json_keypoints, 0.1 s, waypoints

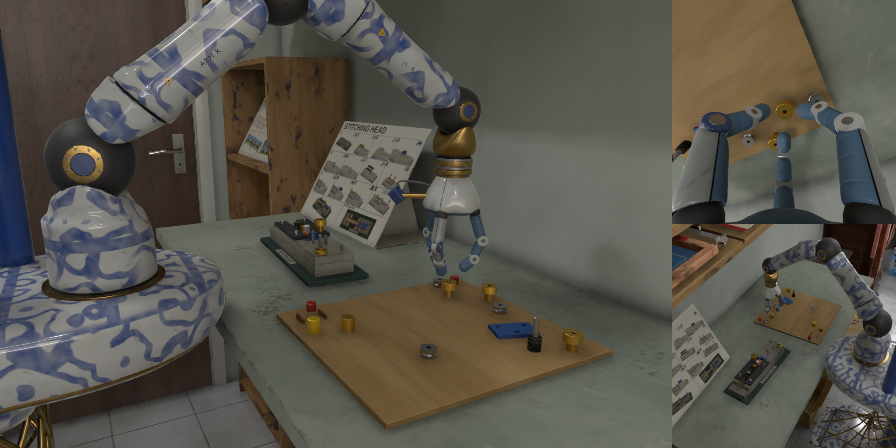R 585 -90 68, -1 1 -100, 86 51 -1, 37, tips 0 -26 147, 23 13 146, -23 13 146. Base. Camera 39 -784 351, 42 87 -24, 90 -44 -1
{"arm": {"points": [586.4, -90.7, 188.4, 560.3, -104.4, 68.7, 609.2, -75.7, 68.2], "thumb": [0.0, -26.5, 146.7], "index": [22.9, 13.0, 146.5], "middle": [-22.7, 13.1, 146.3]}, "base": [0.0, 0.0, 0.000]}

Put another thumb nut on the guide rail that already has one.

{"arm": {"points": [586.3, -91.6, 185.9, 560.4, -105.7, 66.1, 610.2, -77.1, 65.7], "thumb": [0.0, -26.6, 146.8], "index": [23.3, 12.7, 146.2], "middle": [-22.3, 12.8, 146.4]}, "base": [-0.2, -0.2, 0.000]}
